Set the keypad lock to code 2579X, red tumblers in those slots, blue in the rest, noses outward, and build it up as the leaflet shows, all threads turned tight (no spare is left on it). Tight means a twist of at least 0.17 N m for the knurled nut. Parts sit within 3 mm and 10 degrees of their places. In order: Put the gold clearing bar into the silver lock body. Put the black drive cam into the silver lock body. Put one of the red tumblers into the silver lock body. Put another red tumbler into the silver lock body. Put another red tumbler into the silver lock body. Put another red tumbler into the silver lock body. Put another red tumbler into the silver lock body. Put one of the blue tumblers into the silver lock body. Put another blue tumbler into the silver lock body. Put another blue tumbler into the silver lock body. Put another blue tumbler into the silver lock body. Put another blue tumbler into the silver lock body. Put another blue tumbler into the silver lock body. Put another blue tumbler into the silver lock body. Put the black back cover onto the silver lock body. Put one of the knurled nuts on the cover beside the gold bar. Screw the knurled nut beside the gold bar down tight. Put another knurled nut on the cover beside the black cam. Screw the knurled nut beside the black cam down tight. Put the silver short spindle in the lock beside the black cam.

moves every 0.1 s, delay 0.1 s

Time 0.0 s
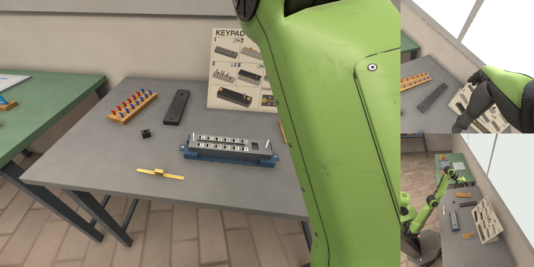C543 R498499366500600500496500600096t515488623i521606624m504606625r487607622e521504296 E498543

hold
E490502
E466507
E432513
E400520
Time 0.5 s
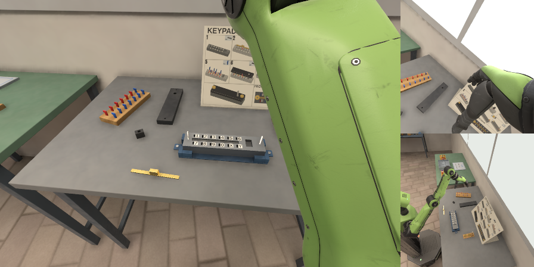C544 R488499365500600500489500599096t515488623i521606624m504606625r487607622e517503298 E494544

E379524
E376525
E391521
E422515
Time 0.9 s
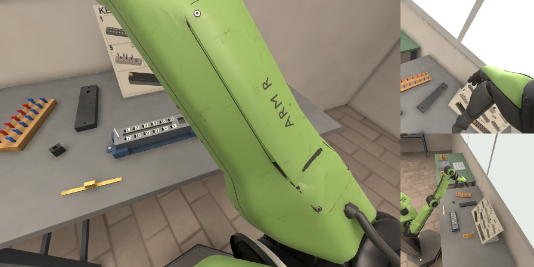C549 R434497348500600500449500586096t515488623i521606624m504606625r487607622e487502298 E470549

hold
hold
hold
hold
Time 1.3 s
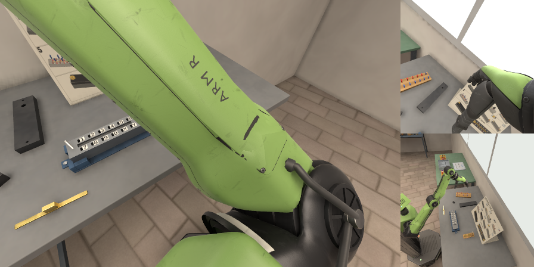C552 R405496326500600500428500569096t515488623i521606624m504606625r487607622e470501292 E454552

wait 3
R500499500
R500496500e500496500
R500491500e500492500
R500486500e500487500
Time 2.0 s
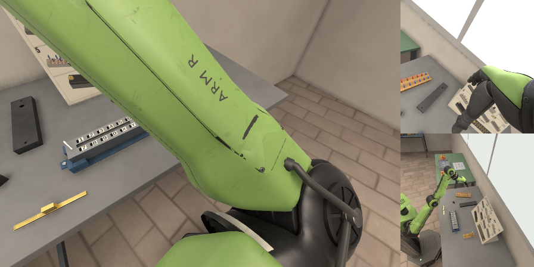C552 R404496326500600500428500569096t515488623i521606624m504606625r487607622e470500292 E454552

R500483500e500483500
R500479500e501478498
R499475500e503474497
R499471500e504471496
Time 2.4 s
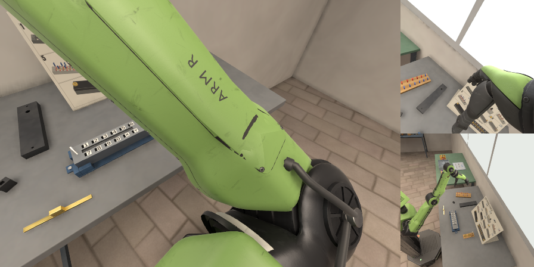C552 R405496326500600500428500569096t515488623i521606624m504606625r487607622e470500292 E454552

R499472500e503473497
R499474500e501475499
R499476500e500477500
R499475500e501476499
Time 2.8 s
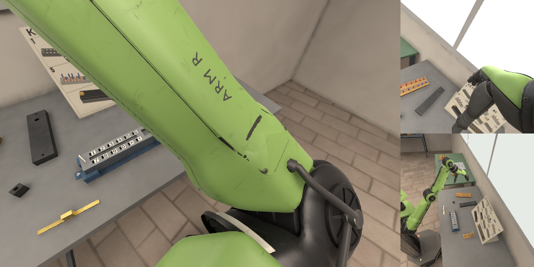C552 R405495326499600501428499569096t515488623i521606624m504606625r487607622e471498291 E454552

R499475500e501477499
R499475500e500477500
R499476501e500477500
R499476501e500477500
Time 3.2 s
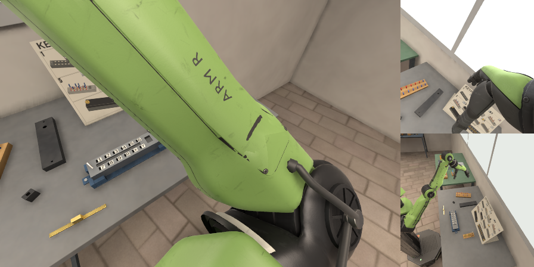C552 R405495326499600501428499569096t515488623i521606624m504606625r487607622e471498291 E454552

R499476501e500477500
R499476500e500477500
R499476500e500477500
R499476500e500477500
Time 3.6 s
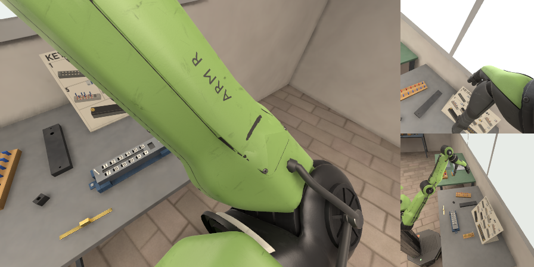C552 R405495326499600501428499569096t515488623i521606624m504606625r487607622e471499291 E454552

R499476500e500477500
R499475500e501476499
R499475500e501476499
R499475500e501476500
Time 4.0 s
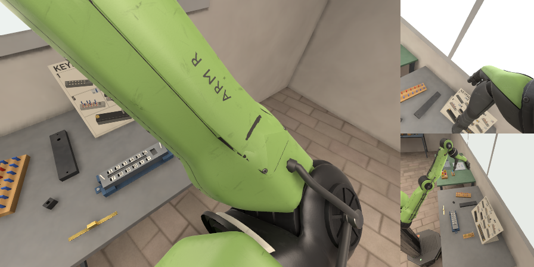C552 R405495326499600501428499569096t515488623i521606624m504606625r487607622e471499291 E454552

R499476500e500478500
R499475501e500477500
R499475501e501477500
R499476500e500477500
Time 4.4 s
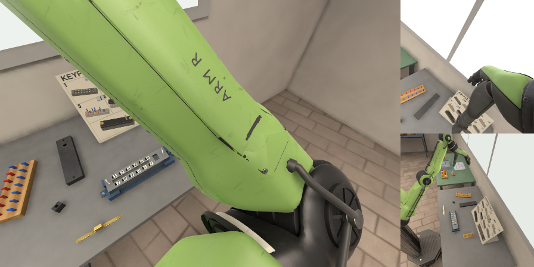C552 R404495326499600501428499569096t515488623i521606624m504606625r487607622e471499291 E454552

R499479500e498480501
R499483500e496484504
R499488501e497489503
R500493501e499493501
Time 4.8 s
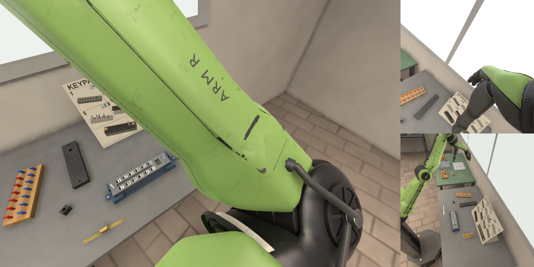C552 R404496326500600500428500569096t515488623i521606624m504606625r487607622e470500292 E454552

hold
R501498499
hold
hold
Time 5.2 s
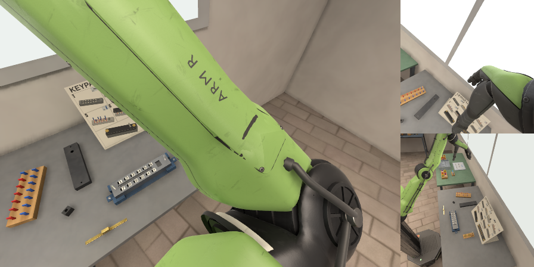C552 R404496326500600500428500569096t515488623i521606624m504606625r487607622e470500292 E454552

hold
R500500500
Rr500498500
Ri501500500m501500500r500475500
Ri502500500m502500500r501445484
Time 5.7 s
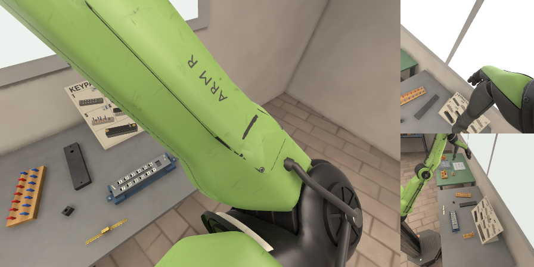C552 R404496326500600500428500569096t515488623i521606624m504606625r487606622e470500292 E454552

Ri502500500r502442458
Rr502465447
Rr501491466
Rr501499486
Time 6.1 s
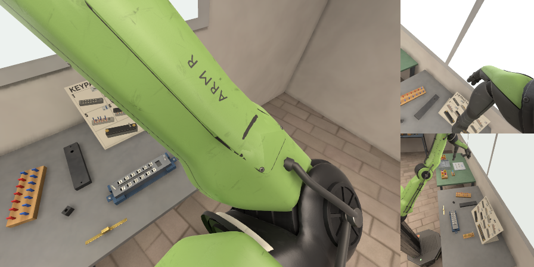C552 R404496326500600500428500569096t515488623i523605624m506606625r489540574e470500292 E454552

Rr501500496
R501499502t500505501i500492501m500495500
R503497511500502503500t500512501i500485501m500488500r500500499
R507493522499504506500t500512501i500487500m500488500
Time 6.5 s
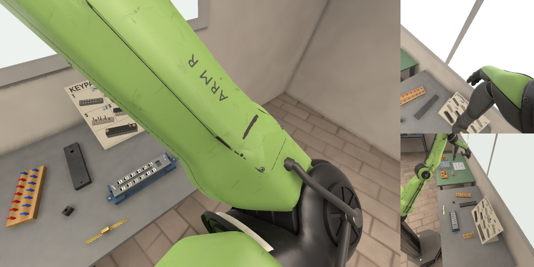C552 R405496327500600500428500569095t515491624i523600625m506603625r490540566e470500292 E454552

R512491536499506509500t500513500i501489500m500488500
R516490546500507510500t500512500i501488500m500488500
R520489550500508511500t500512500i500487500m500488500
R522489549500509512500t500512500i500488500m501488500
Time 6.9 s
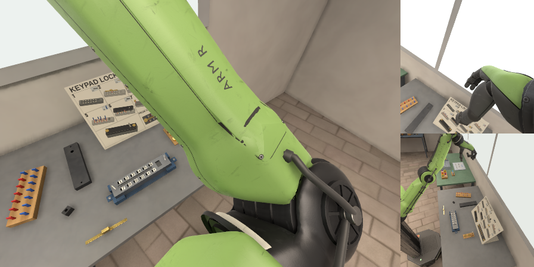C552 R409492342487599500435491575061t515508624i524582625m506586625r490540566e473502300 E454552

R523490548501509511500t500511500i500488500m501488500
R524492547501509510500t500510500i500493500m500488500
R526493546501509510500t500509500i500495500m500493500
R528494546502509510500t500503500i500497500m500495500
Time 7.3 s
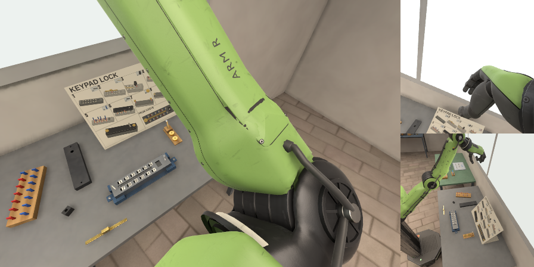C552 R418488363471596503448481583034t515521624i524569625m506571625r490540566e479504310 E454552

R530495546502509509500t500503500m500497500
R532497544502509509500t500502499i500498499m500498499
R534498542502510509500t501510498i499494499m500495498r500500498
R535499541503510508500t500503500i500499500m500498500r500500499
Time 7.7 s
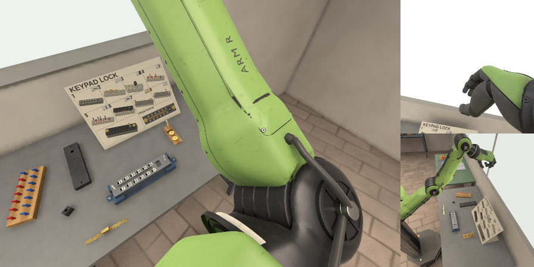C552 R430486382459591510462473589025t515526624i524566625m506567625r490540566e485507320 E454552

R535501540503510507500t500507499i499497500m500497500r500500498
R536502539503510507500t499497501i500503501m500502501r500500501
R538502537503510507500
R540502535503510507500
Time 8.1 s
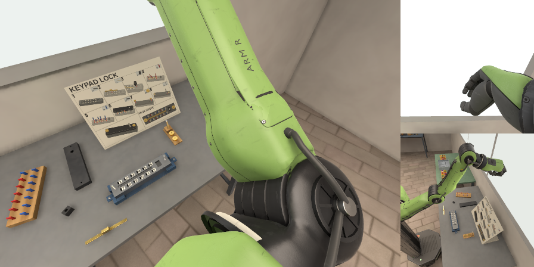C552 R443486397452586519477467591018t515531623i523564625m506564625r490540565e492513328 E454552

R541502534503510506500
R542504533504510505500
R543504531504510505500
R543505529504511505500
